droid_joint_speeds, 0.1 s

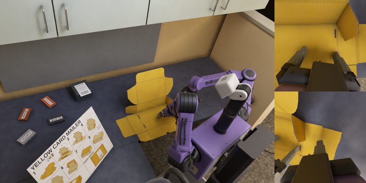R joints 129 63 58 133 -60 -82 79, 412 -178 51, 20 14 -97, 19 -98 -10, 0. L joints 160 -10 42 126 -53 -18 75, 397 -21 20, 39 -18 -91, -42 -91 0, 94. Torso joints 538. Base. Camera -154 823 1188, 51 -50 -71, -62 -78 11

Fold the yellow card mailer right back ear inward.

[0.05, 0.13, -0.02, 0.04, 0.04, -0.08, -0.05, 1.00, -0.09, 0.03, 0.08, -0.07, -0.09, -0.15, 0.16, 0.00, -0.004, 0.000, 0.000, 0.00]
